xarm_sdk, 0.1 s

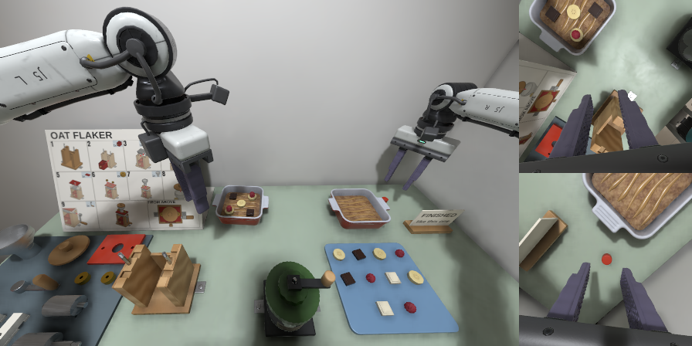R 595 -435 949, 0 0 -100, 78 62 0, 44. L 401 141 1051, 1 0 -100, -68 -73 -1, 36. Base. Camera 156 2 1318, 79 2 -62, 3 -100 0
right.set_servo_cartesian([595.1, -435.4, 948.7, -179.8, 0.1, 128.4])
right.set_gripper_position(289)
left.set_servo_cartesian([400.6, 140.8, 1051.3, -179.7, -0.2, -43.0])
left.set_gripper_position(241)
base.move(0.0, 0.0, 0.0)

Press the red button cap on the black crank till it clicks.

right.set_servo_cartesian([597.0, -435.3, 937.7, -179.8, 0.2, 128.3])
left.set_servo_cartesian([400.8, 140.6, 1051.1, -179.7, -0.2, -43.0])
base.move(-0.2, -0.1, 0.0)
